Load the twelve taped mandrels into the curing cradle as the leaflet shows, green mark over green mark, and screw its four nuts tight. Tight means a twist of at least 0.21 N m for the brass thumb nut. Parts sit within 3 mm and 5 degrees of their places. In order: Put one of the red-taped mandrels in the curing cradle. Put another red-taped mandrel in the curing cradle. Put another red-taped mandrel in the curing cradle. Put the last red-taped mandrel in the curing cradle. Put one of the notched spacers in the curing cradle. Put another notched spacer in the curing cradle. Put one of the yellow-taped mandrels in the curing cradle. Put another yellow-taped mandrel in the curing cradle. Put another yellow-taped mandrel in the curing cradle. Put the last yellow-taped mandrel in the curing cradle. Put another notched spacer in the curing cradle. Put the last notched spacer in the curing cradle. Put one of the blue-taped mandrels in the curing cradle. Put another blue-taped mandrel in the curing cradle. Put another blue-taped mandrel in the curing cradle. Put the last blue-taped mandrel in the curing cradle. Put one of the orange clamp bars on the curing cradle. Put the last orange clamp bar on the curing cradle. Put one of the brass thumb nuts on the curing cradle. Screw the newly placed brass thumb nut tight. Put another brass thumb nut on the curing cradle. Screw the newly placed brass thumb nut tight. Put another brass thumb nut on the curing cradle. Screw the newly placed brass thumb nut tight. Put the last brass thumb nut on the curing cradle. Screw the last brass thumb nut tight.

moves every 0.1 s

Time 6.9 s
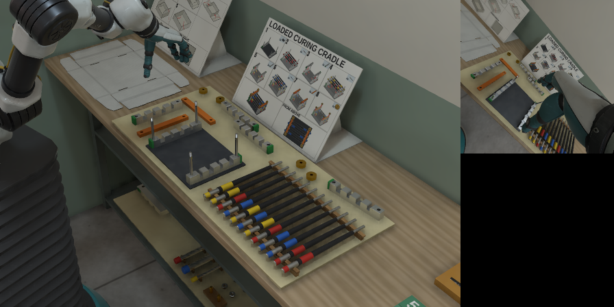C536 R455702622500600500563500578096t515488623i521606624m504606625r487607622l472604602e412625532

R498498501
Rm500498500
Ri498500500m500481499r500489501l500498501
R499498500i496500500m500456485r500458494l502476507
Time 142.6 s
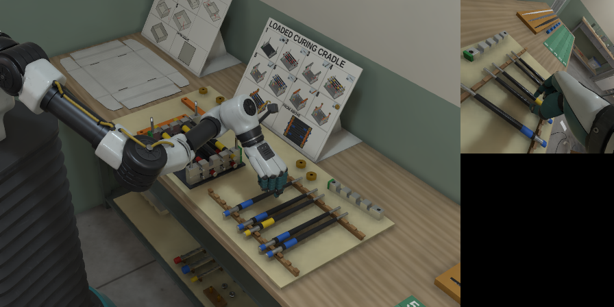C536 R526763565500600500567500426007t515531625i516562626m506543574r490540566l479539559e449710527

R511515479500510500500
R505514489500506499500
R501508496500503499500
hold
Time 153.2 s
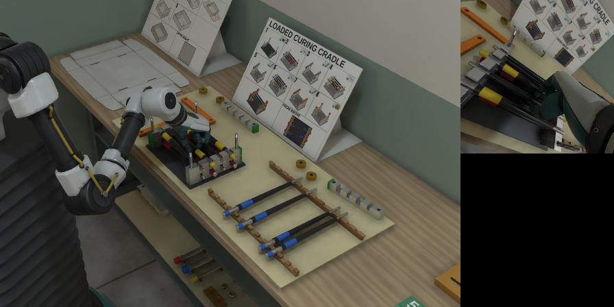C536 R472769624500600500582500557008t515530625i516562625m506543571r490540562l478539557e415746543

R500498501m500500501r500501501
R500492501r500501501
R499485501i499502501r500500501
R499482501r500500501l501500500
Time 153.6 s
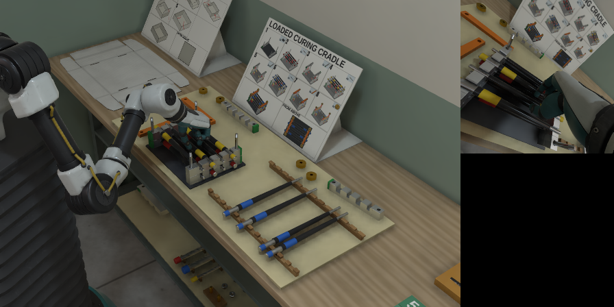C536 R472766624500600500582500557009t515530625i515564626m506543572r490540563l478540558e416746543

R499484500i500499500m500500501r500500501
Rm500500502r500500502l501500501
R499495500
R499498501
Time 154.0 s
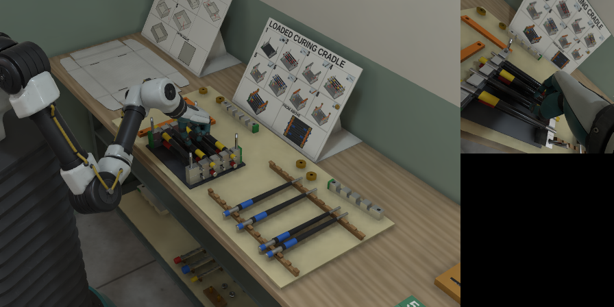C536 R472763624500600500582500557008t515530624i515563625m507543573r490540565l479539559e418745543

Rr500500501
Rm500500501
Rt500496501i500506502m499500505
Rt500483502i501519502m499505523
Rt500469501i503532501m498528544
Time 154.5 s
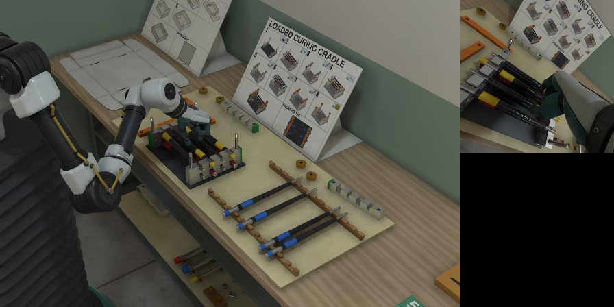C536 R472763624500600500582500557017t515525626i516571627m506543582r490540566l479540559e418745543

Rt500464498i506533498m499551544
Rt500473496i506524496m500551526
Ri505511497m503537507
Rm502518500
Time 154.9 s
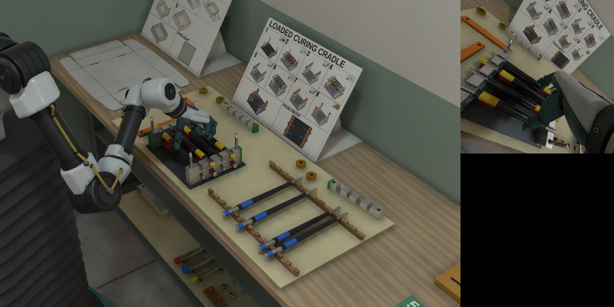C536 R472763624500600500582500557096t515489623i522604625m505598626r490540566l479540559e418745543

hold
hold
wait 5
R500498502t500502501i501499500m500499500
R504494509t500518502i501488501m500488500
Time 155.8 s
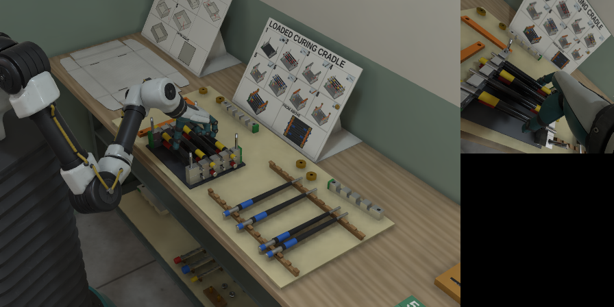C536 R473763624500600500582500557096t515488623i523603625m506606625r490540566l479540559e418745544

R509491517t500517502i500489500
R516491528m500488500
R521493536t500508499i500493499m500488500
R525495543t500510500i500489500m500488500
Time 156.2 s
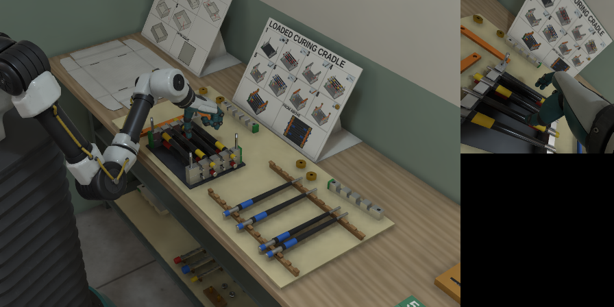C536 R479760634500600500582500557070t515506625i523590625m506590625r490540566l479540559e420746559

R526496545t500512500i500488500m500488500
R527497546t500511500i500489500m500488500
R527498545500499499500t500509500i500489500m500489500
R528500545t500500499i500498500m500498500
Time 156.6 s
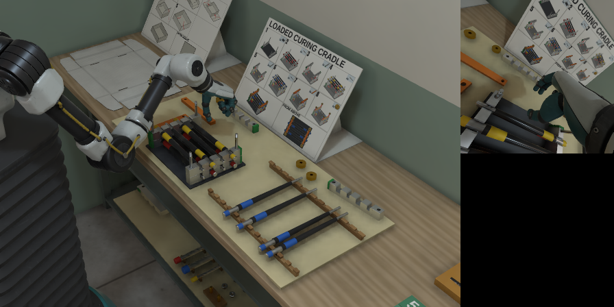C536 R490760653499600500582501558041t515519625i524575626m506575625r490540566l479540559e422741583

R528502545t501505499i500496499m500497499r500500499l500500499
R526506544t500500499i500499500m500499500r500500501l500499500
R524510541t500505499i500495499m500496499r500500499
R518514532t500502500i500498500m500498500r500500501l500500501
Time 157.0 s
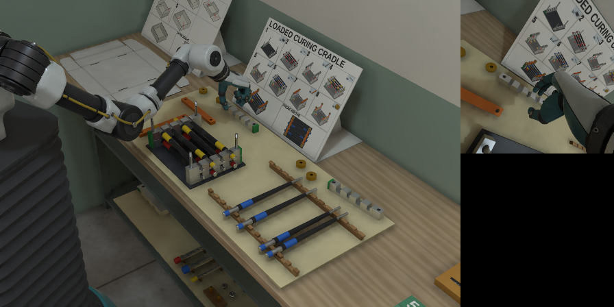C536 R501763672499600499581501558035t515521624i523572625m506572625r490540566l479539559e426729602

R514516522t500503500i500499500r500500499
R508517512t500500501r500500501
R504515506t500502500i500499500m500498500r500500499
R500509502t500498500i500501500m500501500r500500501
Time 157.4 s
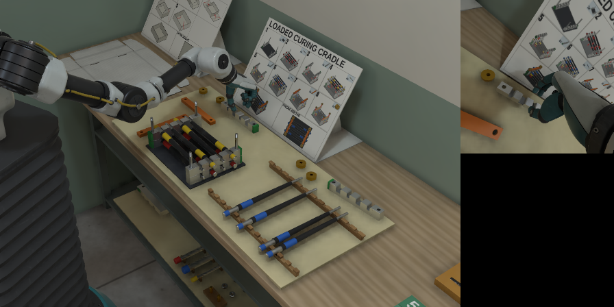C536 R505770679500600500581501558032t515524624i523571625m506571625r490540566l479539560e428722609

Rt500499500i500500501m500500501
Rm500501500
hold
R499498499
Ri500500499
hold
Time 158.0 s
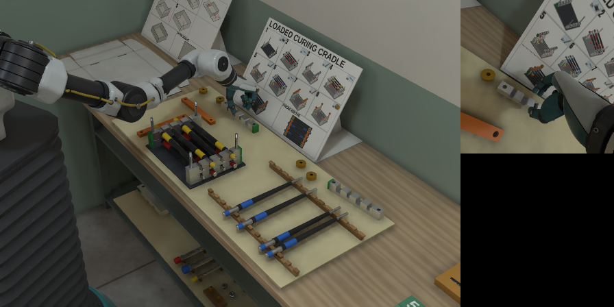C536 R506771679500600500581500558033t515522624i523571626m506571625r490540567l479539560e428722609

hold
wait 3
R499497499
R499497498
hold
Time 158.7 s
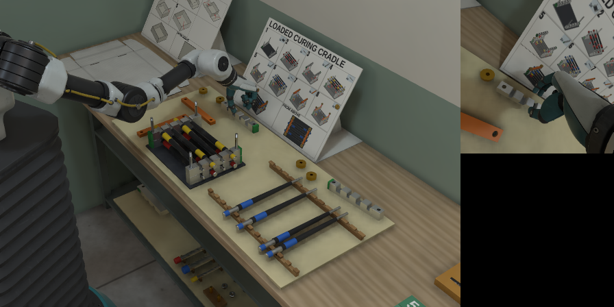C536 R506771678500600500581500558033t515522624i523571625m506571625r490540567l479539560e428722608

hold
hold
R498504499500499500500
R498510498
R498515498
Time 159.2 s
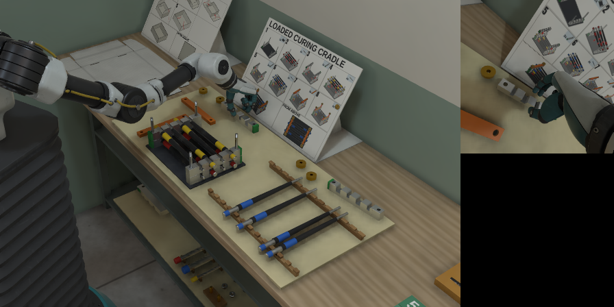C536 R506774678500600500581500559033t515522624i523571625m506571625r490540567l479539560e428722608

R498514499
R498510500500500500500
R499505499
R499501499
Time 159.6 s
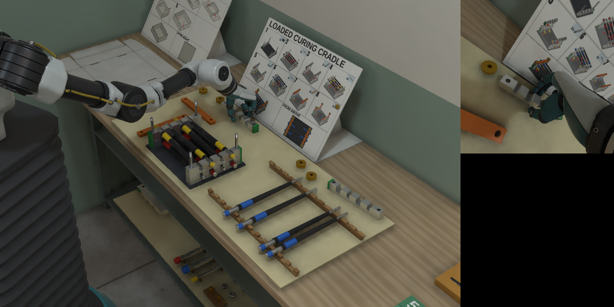C536 R506778678500600500581500559033t515522624i523571625m506571625r490540567l479539560e428722609

hold
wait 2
Rt500504500i500496500m500496500
hold
Rt500504500i500496500m500496500
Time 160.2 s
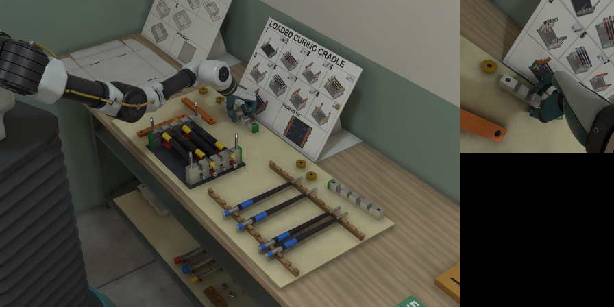C536 R506779678500600500581500559028t515525624i523568625m506568625r490540567l479539560e428722609

Rt500503500i500496500m500496500
Rt500503500i500496500m500496500
Rt500503500i500496500m500496500
Rt500503500i500496500m500496500
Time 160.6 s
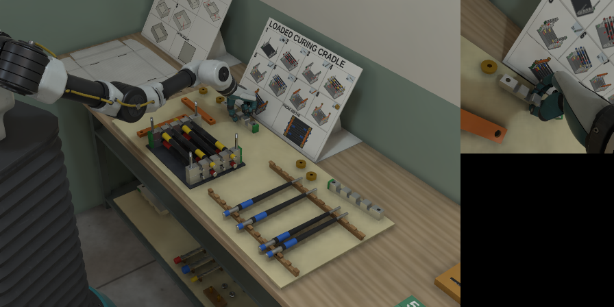C536 R506779678500600500581500559020t515529624i524563625m506564625r490540567l479539560e428722609

Rt500503500i500496500m500496500
Rt500501500i500501500m500501500
Rt500507498i499497499m500497499r500500499l500500499
Rt501516495i499493497m499493497r500500497l501500497
Rt502521492i498489496m499489495
Rt502520493r500500497
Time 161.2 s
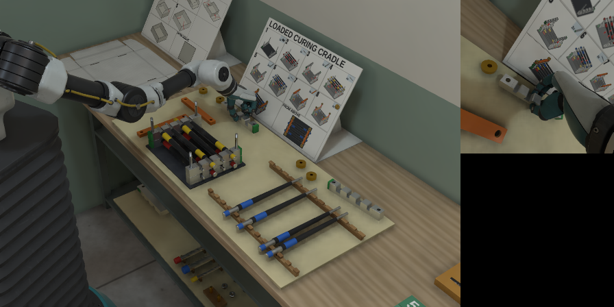C536 R505779678500600500581500559015t515532623i523562625m506562625r490540564l479539557e428722609

Rt502520493i499489496r500500497l501500498
Ri499489497m500490496r500500497l501500498
Rr500500497l500500498
Rr500500497l500500498
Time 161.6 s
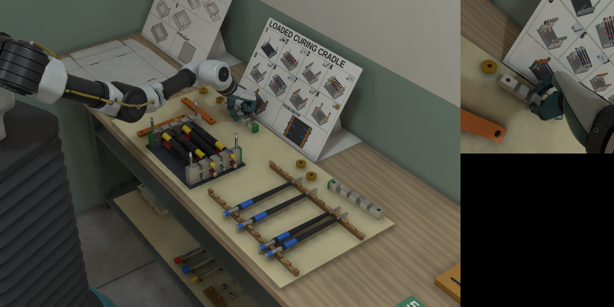C536 R506779678500600500581500559015t515532624i524561625m506561625r490540560l479539555e428722609

R498493500500499500500
R498486499500498500500r500501497l500501498
R498475498500495500500
R498466496500490500500
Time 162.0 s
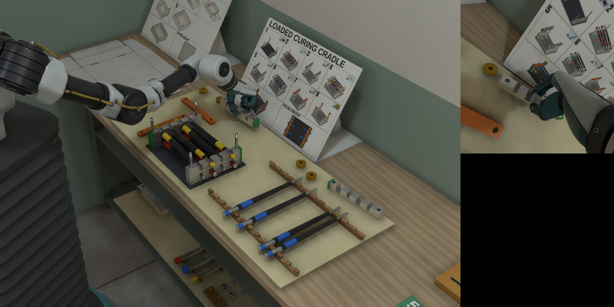C536 R505772678500600500578500563015t515532624i524561625m506561625r490540558l479540552e428723607

R497460492500485500500r499501499l500501499
R496459487499482501500
R494462482499480501500
R492467478499480501500r500502499l500501499
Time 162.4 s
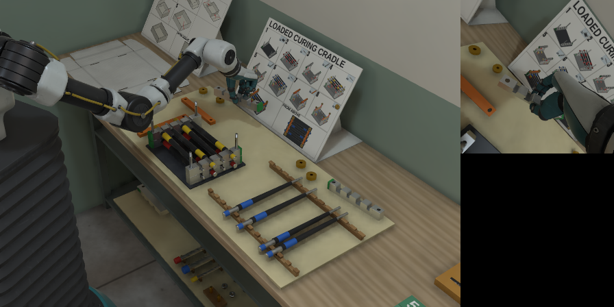C536 R504758672500600499559501581015t515532624i524561625m506561625r490541557l478541552e432725601

R491473475500480501500
R491478473500480501500
R491482471499479501500
R491486470499480501500
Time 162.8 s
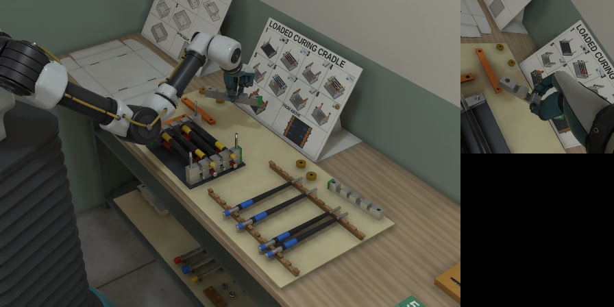C536 R501750661500600498534502594015t515532624i524561625m506561625r490543556l478542551e438727589

R491489469499480501500
R490492469500480501500
R490493468500480501500
R490495468499480501500
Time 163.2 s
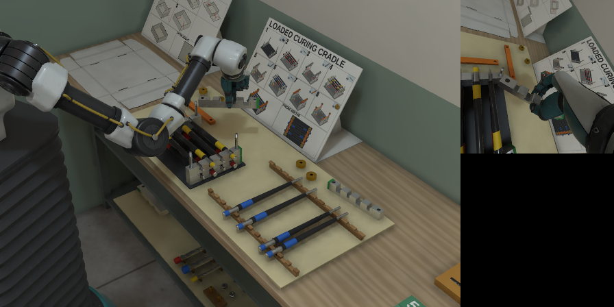C536 R497747648500600497506503600015t515532624i524561625m506561625r490543556l478542551e445726574

R491496468499480501500
R491498468499480501500
R490498466499480501500
R489498466500481501500
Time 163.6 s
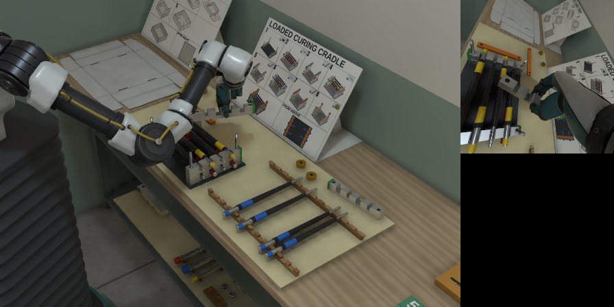C536 R494747635501600496477504597015t515532624i524561625m506561625r490543556l478542551e450721559

R489498464500480500500
R489500462499480500500
R489500461499481501500
R489501462500483501500
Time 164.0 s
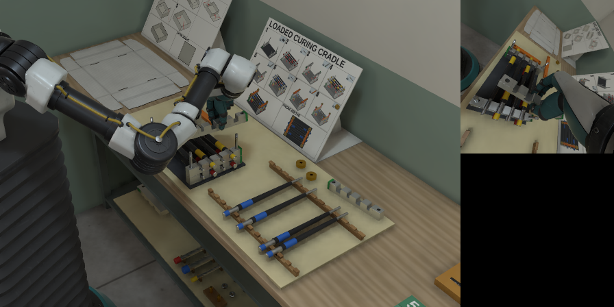C536 R490748619502600496452505587015t515532624i524561625m506561625r490543556l478542551e454711542

R490502468500487501500
R492503475499491500500
R495503485499494500500
R498501493
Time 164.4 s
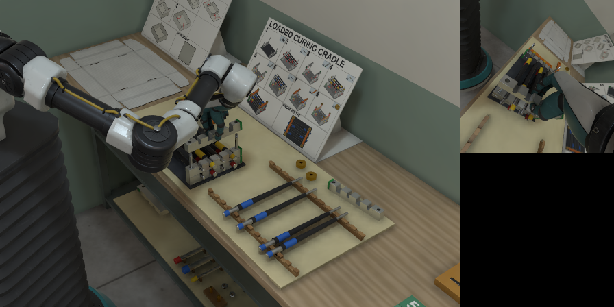C536 R487750611503600496441505581015t515532624i524561625m506561625r490543556l478542551e456700531

hold
hold
hold
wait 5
R498499500500501501500
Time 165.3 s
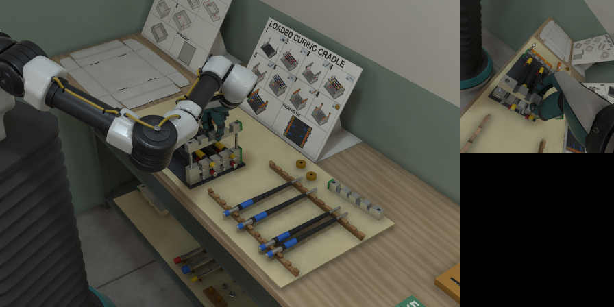C536 R488750610503600495441505581015t515532624i524561625m506561625r490543556l478542551e456700531

R498500500
R498502499500501501500
R498503499
R499504500
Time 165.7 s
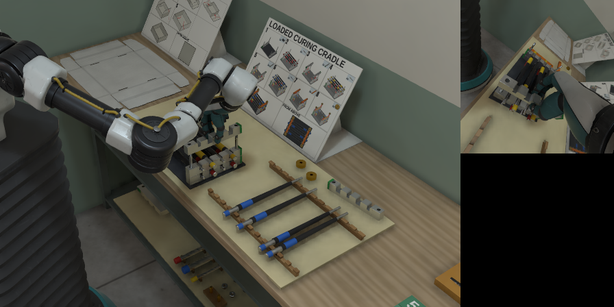C536 R487752610501600495442505581015t515532624i524561625m506561625r490543556l478542551e456700531

R499504501
R499504501
R498503500
R498503500
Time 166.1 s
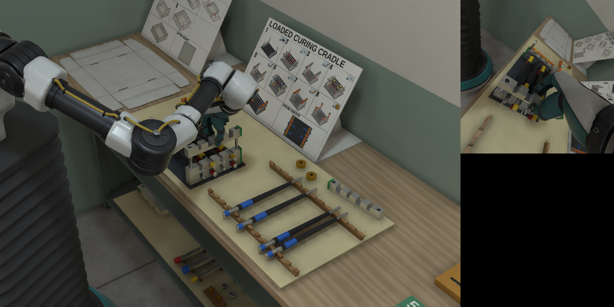C536 R487754610501600495442505581015t515531624i524561625m506561625r490543556l478542551e455703531

R498504501
R498503501
hold
hold
hold
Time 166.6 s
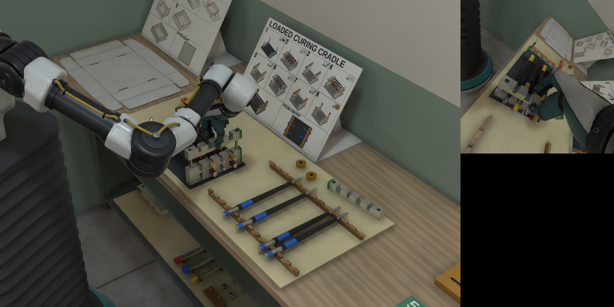C536 R487756610501600495442505581015t515531624i523561625m506561625r490543556l478542551e455704532

R499504500501500502500
R499511499502500504500
R499515499502500503500
R499514500502500501500
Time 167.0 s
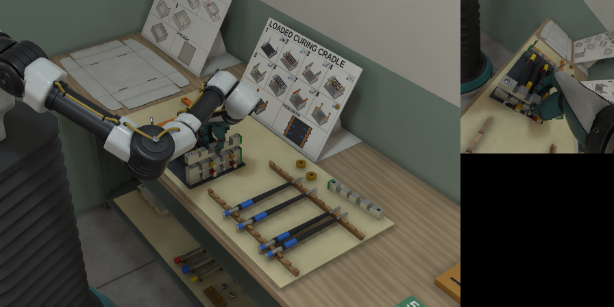C536 R487761610498600498442500581014t515531624i523561625m506561625r490543556l478542551e454707533

R499511500
R499507500
R499502500500500500500
R499500500
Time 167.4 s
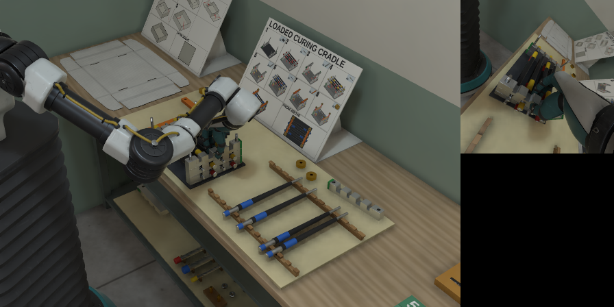C536 R487764610497600499442499581014t515531624i523561625m506561625r490543556l478542551e452710534

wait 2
R499499500t501511497i499495498m500495498
Rt500499500i500499500m500499500
Rt500498500i500502500m500502500
Rt500496500i500504500m500504500
Rt500497500i500504500m500504500
